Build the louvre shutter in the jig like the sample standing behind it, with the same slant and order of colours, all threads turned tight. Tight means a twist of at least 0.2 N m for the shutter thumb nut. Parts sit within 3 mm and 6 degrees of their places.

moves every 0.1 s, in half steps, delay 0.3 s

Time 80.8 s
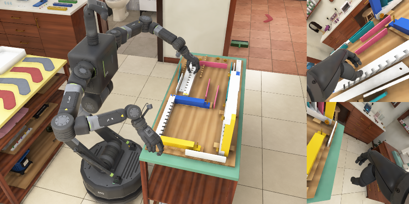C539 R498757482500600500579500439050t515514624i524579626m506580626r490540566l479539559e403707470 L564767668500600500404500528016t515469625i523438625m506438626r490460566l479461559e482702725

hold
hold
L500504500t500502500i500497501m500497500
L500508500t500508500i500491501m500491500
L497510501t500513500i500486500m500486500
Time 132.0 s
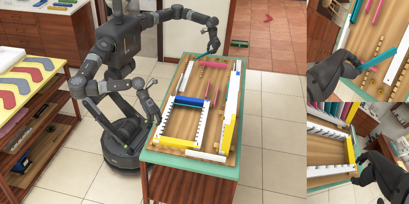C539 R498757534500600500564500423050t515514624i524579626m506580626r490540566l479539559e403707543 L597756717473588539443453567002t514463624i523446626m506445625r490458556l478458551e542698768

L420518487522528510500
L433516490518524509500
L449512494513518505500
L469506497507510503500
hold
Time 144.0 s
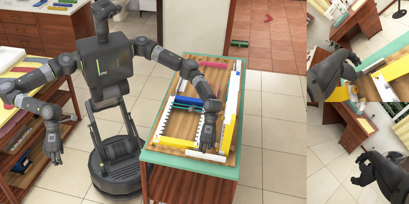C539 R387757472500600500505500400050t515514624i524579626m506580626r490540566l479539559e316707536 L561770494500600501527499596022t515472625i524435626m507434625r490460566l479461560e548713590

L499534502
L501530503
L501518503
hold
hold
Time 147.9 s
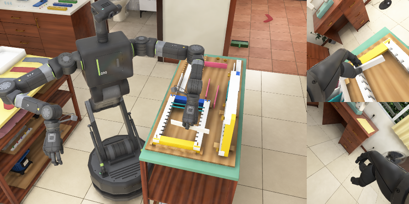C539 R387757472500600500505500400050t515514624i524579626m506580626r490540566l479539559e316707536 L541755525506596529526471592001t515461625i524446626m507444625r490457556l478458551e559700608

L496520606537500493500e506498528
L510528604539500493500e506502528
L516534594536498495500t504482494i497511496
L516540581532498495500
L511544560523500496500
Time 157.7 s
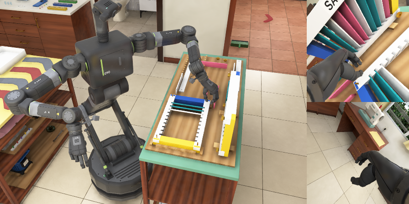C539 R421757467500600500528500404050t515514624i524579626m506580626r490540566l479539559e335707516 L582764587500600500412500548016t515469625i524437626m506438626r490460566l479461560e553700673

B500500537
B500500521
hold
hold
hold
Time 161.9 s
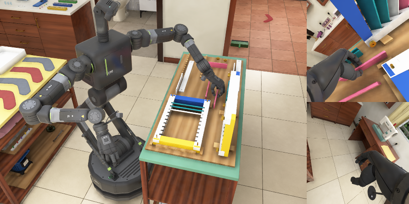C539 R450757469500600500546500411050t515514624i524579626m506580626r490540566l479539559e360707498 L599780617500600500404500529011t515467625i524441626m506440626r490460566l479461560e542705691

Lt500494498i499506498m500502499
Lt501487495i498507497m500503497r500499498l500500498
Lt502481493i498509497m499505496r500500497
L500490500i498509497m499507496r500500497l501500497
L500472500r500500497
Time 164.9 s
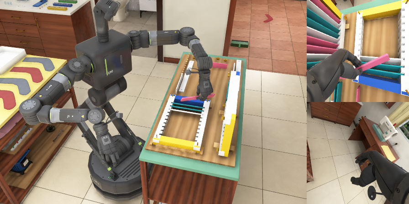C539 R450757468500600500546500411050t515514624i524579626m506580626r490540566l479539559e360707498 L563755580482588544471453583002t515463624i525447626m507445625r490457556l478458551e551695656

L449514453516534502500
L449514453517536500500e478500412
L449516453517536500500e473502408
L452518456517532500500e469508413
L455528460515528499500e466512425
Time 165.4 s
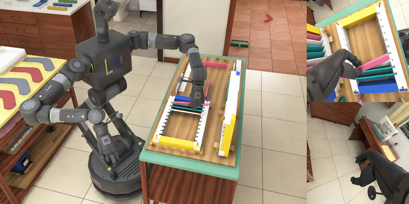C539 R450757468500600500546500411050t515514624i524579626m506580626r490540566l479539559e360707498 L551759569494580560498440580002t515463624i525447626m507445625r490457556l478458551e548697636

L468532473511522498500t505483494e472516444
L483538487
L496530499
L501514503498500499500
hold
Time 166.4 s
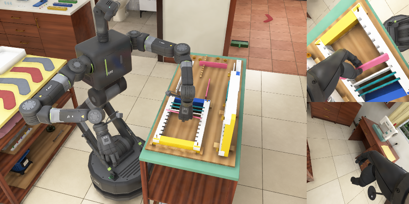C539 R450757468500600500546500411050t515514624i524579626m506580626r490540566l479539559e360707498 L540768558513570570518429568002t516463624i525447626m507445625r490457556l478458551e540701615

hold
hold
L500498504
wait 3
L500504506498496499500
L501510509495492496500
L501514513493490495500
L503516516495490496500
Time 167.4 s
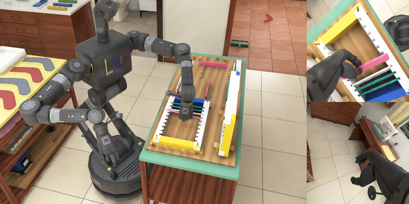C539 R450757468500600500546500411050t515514624i524579626m506580626r490540566l479539559e360707498 L541768558513570570518429568002t516463624i525447626m507445625r490457556l478458551e540701616

L504514517
L506510513
L505506508499502497500
L505506508
L503506508499504497500
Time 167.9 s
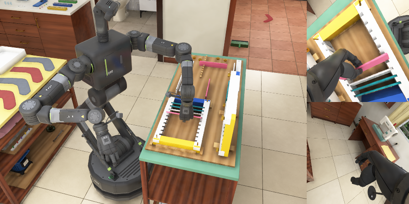C539 R450757468500600500546500411050t515514624i524579626m506580626r490540566l479539559e360707498 L541772561510572568511431571002t516463624i525447626m507445625r490457556l478458551e542703620

L502506511499504497500
L501510515498504495500
L501514520
L502520524499502497500
L504524529
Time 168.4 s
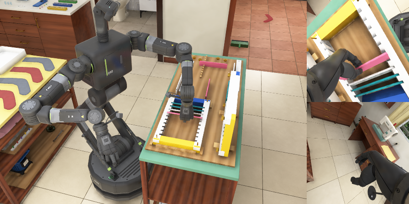C539 R450757468500600500546500411050t515514624i524579626m506580626r490540566l479539559e360707498 L542774562513573568512431572002t516463624i525447626m507445625r490457556l478458551e543703621

L506526530501502498500
L505524526498502499500
L502514518
hold
hold
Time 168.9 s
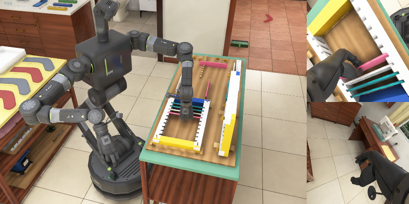C539 R450757468500600500546500411050t515514624i524579626m506580626r490540566l479539559e360707498 L543780568516572567511431572002t516463625i525447626m507445625r490457556l478458551e545705626

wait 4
L502498501
L504498501
hold
hold
hold
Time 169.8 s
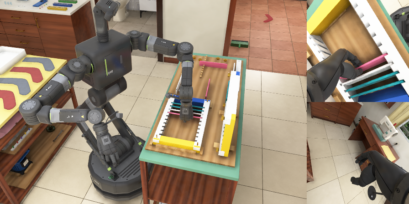C539 R450757468500600500546500411050t515514624i524579626m506580626r490540566l479539559e360707498 L544781569516573566512432572002t516463625i525447626m507446625r490457556l478458551e545706628

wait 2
Lt502491497i498505498m499504498
Lt500501500i500501500m500501500
Li500499500m500499500
Lt500501500i500498500m500498500
Lt501501500i500497500m500497500
Lt501502500i500497500m500497500
Lt500506500i500491500m500494500r500501504l500501503
Lt499504500i499493500
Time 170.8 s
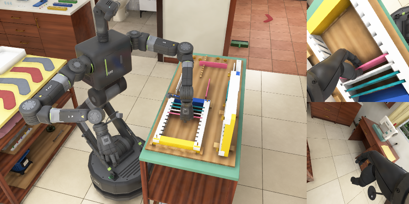C539 R450757468500600500546500411050t515514624i524579626m506580626r490540566l479539559e360707498 L544781569516573566512432572006t515466625i525445626m507444625r490457556l478458551e546706628

Lt499501500i499495500r500502507l501502506
Li499499500l501501504
L498492495i500500499r500500504l500500503e498490489
L494480483m499500500r500500502l500500502
L492466471r500500502
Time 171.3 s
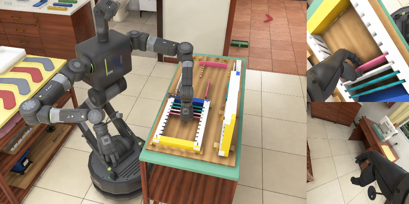C539 R450757468500600500546500411050t515514624i524579626m506580626r490540566l479539559e360707498 L544781569516573566512432572017t515470625i524437626m507437625r490459561l478460556e546706628

L491456467
L491450473l501500501
L494444483r500501501
L505444498496494500500
L521448512489486502500
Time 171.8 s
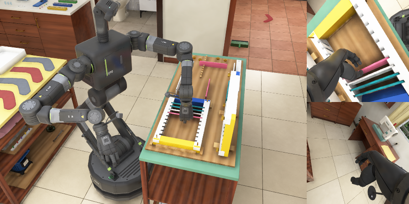C539 R450757468500600500546500411050t515514624i524579626m506580626r490540566l479539559e359707498 L543775563516573566512432572016t515469625i524437625m506437626r490459565l478460558e544703624

L536456524480478503500
L540466530475472503500
L543474533473470503500e521488579
L542476531473470503500
L542480531472470500500
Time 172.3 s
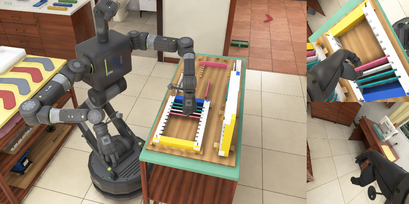C539 R450757468500600500546500411050t515514624i524579626m506580626r490540566l479539559e360707498 L546763564509579560505439579016t515469625i524437625m506437626r490460566l479460559e546698629

L542484531473470498500
L541492533474470496500
L541496533474470496500
L541502533474472495500
L541504533473470492500
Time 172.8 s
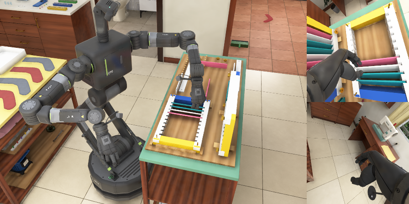C539 R450757468500600500546500411050t515514624i524579626m506580626r490540566l479539559e359707498 L556759570495591541483459590016t515469625i524437625m506437626r490460566l479460559e550697648

L539508532473470492500
L539510532474470490500
L537514531476472489500
L535516531478472490500e488504553
L529514524482478491500e490506537
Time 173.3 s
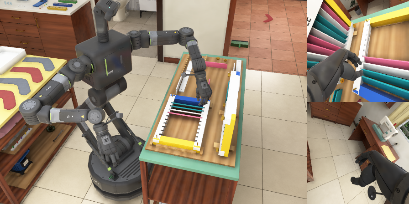C539 R450757468500600500546500411050t515514624i524579626m506580626r490540566l479539559e360707498 L567760577493598517458481589016t515469625i524437625m506437626r490460566l479460559e550700666

L520508516486484492500
L511504511491490495500
hold
hold
hold
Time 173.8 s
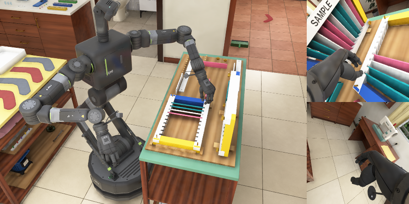C539 R450757468500600500546500411050t515514624i524579626m506580626r490540566l479539559e359707498 L574764582499600501441499580016t515469625i524437625m506437626r490460566l479460559e547702678

hold
hold
hold
L500500500
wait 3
B500500501
B501496507
B502488518
B503479531
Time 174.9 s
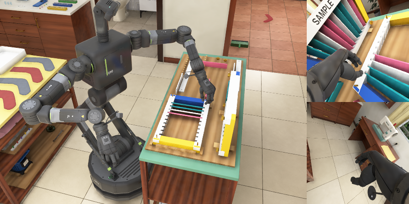C539 R450757468500600500546500411050t515514624i524579626m506580626r490540566l479539559e360707498 L575764582500600500440500580016t515469625i524437625m506437626r490460566l479460559e547702679

B504471544
B505464555
B507458564
B508454571
B509452575
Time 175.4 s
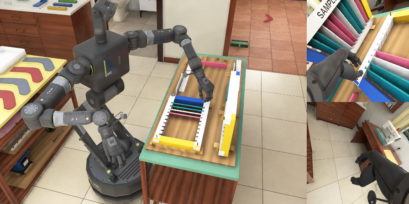C539 R459757465500600500553500415050t515514624i524579626m506580626r490540566l479539559e365707486 L573764589500600500433500574016t515469625i524437625m506437626r490460566l479460559e537702682

B510450577
L502500501 B510450577
B509452574
B508455570
B507460562
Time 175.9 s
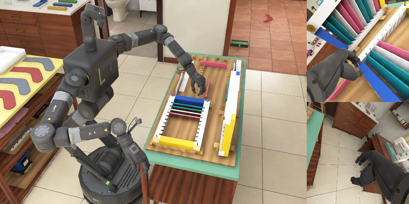C539 R486757455500600500573500432050t515514624i524579626m506580626r490540566l479539559e391707452 L564764605500600500416500554016t515469625i524437625m506437626r490460566l479460559e505702686

B506467552
B504473542
B503481529
B501489517
hold
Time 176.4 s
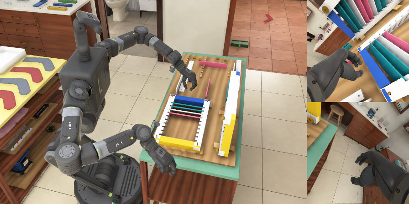C539 R513757453500600500588500452050t515514624i524579626m506580626r490540566l479539559e421707427 L552764617500600500405500532016t515469625i524437625m506437626r490460566l479460559e475703682

hold
hold
hold
hold
hold
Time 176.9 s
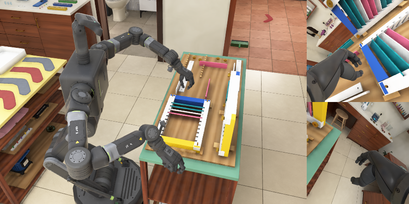C539 R519757454500600500590500457050t515514624i524579626m506580626r490540566l479539559e430707422 L549764620500600500404500527016t515469625i524437625m506437626r490460566l479460559e468703680

hold
hold
hold
L518496509
L542492520
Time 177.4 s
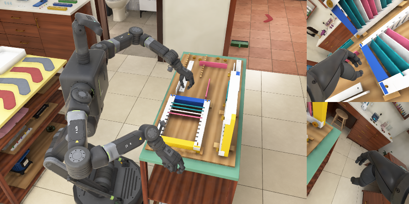C539 R519757454500600500590500457050t515514624i524579626m506580626r490540566l479539559e429707422 L549764620500600500404500527016t515469625i524437625m506437626r490460566l479460559e469702680

L571490533
L591492543
L604498548
L606504549
L600508546501498498500
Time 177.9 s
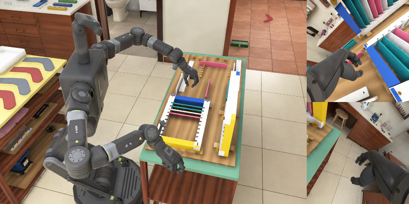C539 R519757454500600500590500457050t515514624i524579626m506580626r490540566l479539559e429707422 L559763625500600500404500527016t515469625i524437625m506437626r490460566l479460559e471703678

L593512544
L570514535
L548510525
L525504514
hold
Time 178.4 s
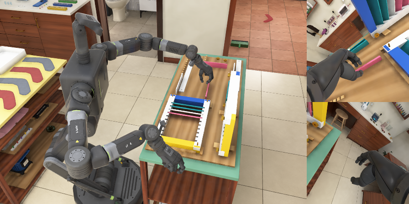C539 R519757454500600500590500457050t515514624i524579626m506580626r490540566l479539559e429707422 L583765636499600500403499526016t515469625i524437625m506437626r490460566l479460559e485706664

hold
hold
hold
hold
hold
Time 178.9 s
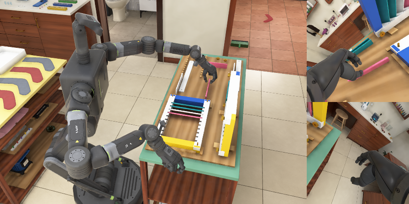C539 R519757454500600500590500457050t515514624i524579626m506580626r490540566l479539559e429707422 L588766638500600500403500526016t515469625i524437625m506437626r490460566l479460559e489708657

L497510501t500503500i500497500m500497500e501500498
L497524501e500506496
L497532501
L498534499
L498534499
L496534499
L498530499
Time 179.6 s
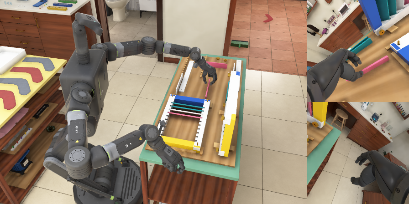C539 R519757454500600500590500457050t515514624i524579626m506580626r490540566l479539559e429707422 L588771638500600500403500526022t515472625i524435625m506435626r490460566l479460559e489709656

L497528501
L497516501
L497506501
hold
hold
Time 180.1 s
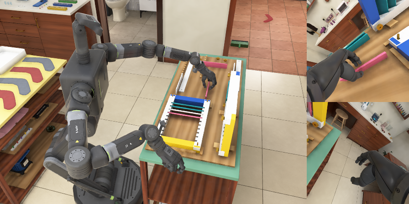C539 R519757454500600500590500457050t515514624i524579626m506580626r490540566l479539559e429707422 L588779638500600500403500526022t515472625i524434625m506434626r490460566l479460559e490714654

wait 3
Lt500493500i500505500m500505500
hold
Lt500493500i500505500m500506500
Lt500494500i500505500m500506500
Lt500494500i500505500m500506500
Lt500494500i500505500m500506500
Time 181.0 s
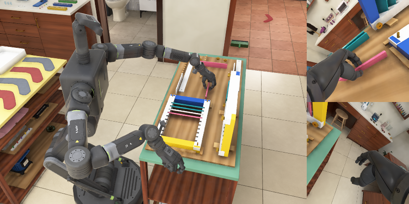C539 R519757454500600500590500457050t515514624i524579626m506580626r490540566l479539559e429707422 L588780638500600500403500526014t515467625i524438625m506438626r490460566l479460559e490715654

Lt500499499i500505500m500501499
Lt501493498i499502499m500503498
Lt501486495i498504498m500505497r500499498l500500499
Lt502480493i498505497m500508496r500500497l500500497
L498488499t502481493i498507497m499509496
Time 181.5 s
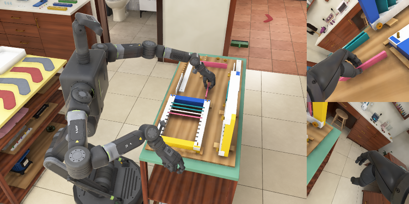C539 R519757454500600500590500457050t515514624i524579626m506580626r490540566l479539559e429707422 L588780638500600500403500526004t515463626i524444626m506444626r490460566l479460559e490714654

L498470499i499508497m499509496r500500497
L499450502r500500497l501499498
L497442501l501499498
L497438501500502500500r500500497l501499498
L496438499l500500498e498466512
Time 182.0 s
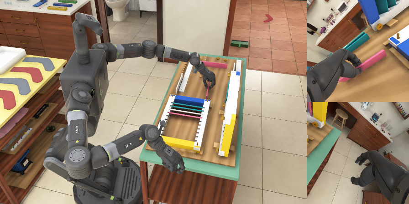C539 R519757454500600500590500457050t515514624i524579626m506580626r490540566l479539559e429707422 L588778638500600500403500526002t515461625i523443625m506444625r490460563l479460556e490714655

L492440488501508503500
L480450467502516507500r500499498l500500498
L471462446504526512500
L465474435504532517500
L462480430506536517500r500499499l500499499
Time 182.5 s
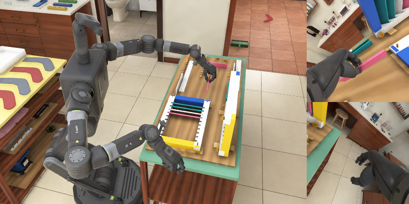C539 R519757454500600500590500457050t515514624i524579626m506580626r490540566l479539559e429707422 L588764637499600500404499528002t515461625i524443625m506444626r490460559l479459553e489706658

L460484429506536517500
L459486429509536516500
L459486429510536514500r499499499e518482470
L459486429511536515500
L460488429511534515500
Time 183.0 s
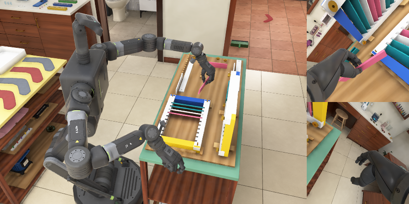C539 R519757454500600500590500457050t515514624i524579626m506580626r490540566l479539559e429707422 L579758622488599507416486552002t515461625i524443625m506444626r490459557l478459551e491703654

L460492429511534515500
L460494429512534513500
L459496429513536511500
L459498429514536509500
L457500428515536510500e516490446
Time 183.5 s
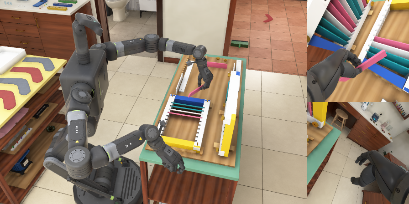C539 R519757454500600500590500457050t515514624i524579626m506580626r490540566l479539559e429707422 L569755605479595521438470572002t515461625i524443625m506444626r490458556l478458551e496699646

L456502430515534510500e514488446
L458504431516534508500
L458508431517534506500
L457510428517536506500
L456512430517534506500
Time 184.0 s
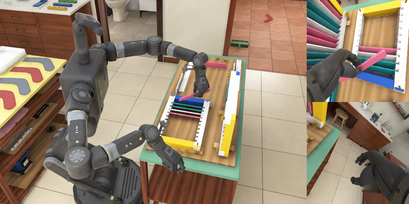C539 R519757454500600500590500457050t515514624i524579626m506580626r490540566l479539559e429707422 L559755587480590539465456583002t515461625i524443625m506444626r490458556l478458551e500697634

L456514430518536505500
L455514432516536502500
L453514431517536500500e501498430
L453516431517534500500e499498425
L456518434517532500500
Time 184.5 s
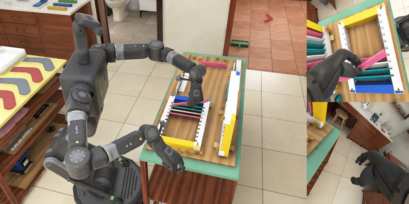C539 R519757454500600500590500457050t515514624i524579626m506580626r490540566l479539559e429707422 L549758570490582557493442581002t515461625i524443625m506444626r490458556l478458551e502698618

L462526443515530499500e491524433
L471532457511522498500e489538451
L483538478505512498500e494546472
L493530495e495536490
L499514504
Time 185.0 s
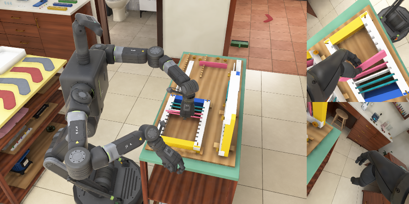C539 R519757454500600500590500457050t515514624i524579626m506580626r490540566l479539559e429707422 L540762553509572569516431571002t515461625i524443625m506444626r490458556l478458551e501699601

hold
hold
hold
hold
hold
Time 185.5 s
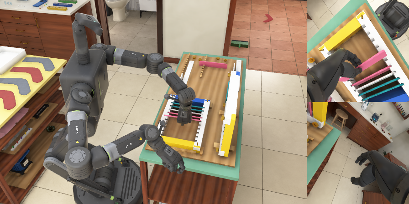C539 R519757454500600500590500457050t515514624i524579626m506580626r490540566l479539559e429707423 L538768550513571570519429568002t515461625i524443625m506444626r490458556l478458551e500706598

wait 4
L497498503
hold
hold
hold
L501506509497502501500
L503514516495504502500
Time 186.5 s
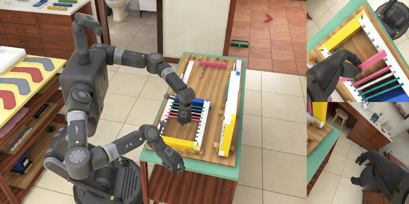C539 R519757454500600500590500457050t515514624i524579626m506580626r490540566l479539559e429707422 L538768550513571570519429568002t515461625i524443625m506444626r490458556l478458551e500706598

L504516519495504502500
L503512516
L504508512t501483494r500499499
L503504508
L502504505499502497500
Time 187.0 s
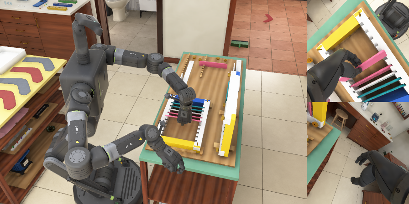C539 R519757454500600500590500457050t515514624i524579626m506580626r490540566l479539559e429707422 L539771553513572568521431570002t515461625i524443625m506444626r490458556l478458551e501708601

L500504506
L499504508499504497500
L498504510497504497500
L501510515498504495500
L500516522
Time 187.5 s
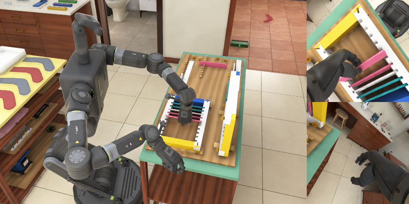C539 R519757454500600500590500457050t515514624i524579626m506580626r490540566l479539559e429707422 L540773554515573567521431570002t515461625i524443625m506444626r490457556l478458551e501709602

L503522527
L503524527500502500500
L503522527
L502518524499502497500
L501512515
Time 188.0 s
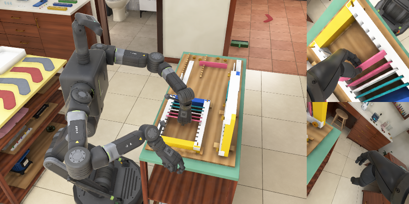C539 R519757454500600500590500457050t515514624i524579626m506580626r490540566l479539559e429707423 L541777559518573566521432570002t515461625i524443625m506444626r490457556l478458551e501710607

hold
hold
hold
hold
hold
hold
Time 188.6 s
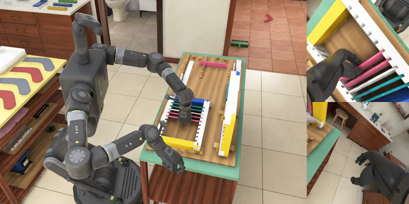C539 R519757454500600500590500457050t515514624i524579626m506580626r490540566l479539559e429707422 L541781562520573566521432570002t515461625i524444625m506444626r490457556l478458551e501713611

Lt500491497i499504498m500504498
Lt500501500i500501500m500501500
Li500499500m500499500
Lt500501500i500498500m500498500
Lt500501500i500497500m500497500
Lt500502500i500497500m500497500
Lt500507499i500495500m500495500r500501504l501502502
Lt500506499i500497500m500497499l501503503
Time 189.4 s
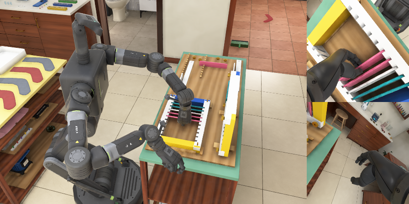C539 R519757454500600500590500457050t515514624i524579626m506580626r490540566l479539559e429707422 L541781562520573566521432570006t515463625i524442625m506442626r490457556l478458551e501713611

Lt500504499i500499500r500502507l500502505
Ll500501504
L497490497r500499503
L493478485r500500502l501500502
L489464472r500500502l501500502
